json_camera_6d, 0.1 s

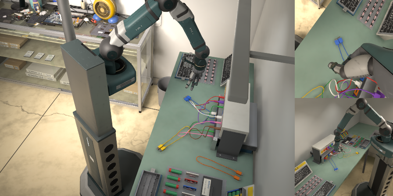R 254 -54 1585, -28 95 17, 36 -5 93, 0, tips 46 45 119, 18 57 125, 5 40 64. Base. Camera 1255, 0 -72 -69
{"arm": {"position": [0.254, -0.054, 1.585], "rotation": [-0.888, -0.320, 0.330, 0.365, -0.055, 0.929], "gripper": 0.000, "thumb": [0.046, 0.045, 0.119], "index": [0.018, 0.057, 0.125], "middle": [0.005, 0.040, 0.064]}, "base": [0.000, 0.000, 0.000]}

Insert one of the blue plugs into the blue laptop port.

{"arm": {"position": [0.235, -0.071, 1.604], "rotation": [-0.713, -0.486, 0.505, 0.558, 0.043, 0.829], "gripper": 0.000, "thumb": [0.046, 0.045, 0.119], "index": [0.018, 0.057, 0.125], "middle": [0.006, 0.041, 0.064]}, "base": [0.000, 0.000, 0.000]}
